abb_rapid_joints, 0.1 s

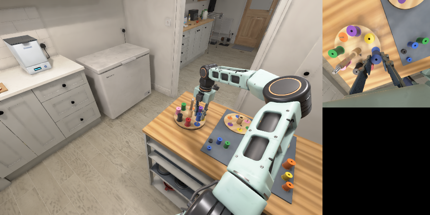R joints -118 -64 -114 81 -59 74 70, 549 -260 991, -1 -1 -100, -88 -47 1, 32. Torso joints 437. Base. Camera 3 115 1582, 73 -18 -65, -24 -97 0
MoveAbsJ [-117.8,-64.1,-114.2,80.6,-59.4,73.7,69.9], vmax, fine, tool0;
g_MoveTo 32.3;
Set_torso [436.9];
Set_base [0.0,0.0,0.0];

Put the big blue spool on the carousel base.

MoveAbsJ [-117.9,-64.3,-114.3,80.6,-59.6,73.2,70.1], vmax, fine, tool0;
g_MoveTo 26.7;
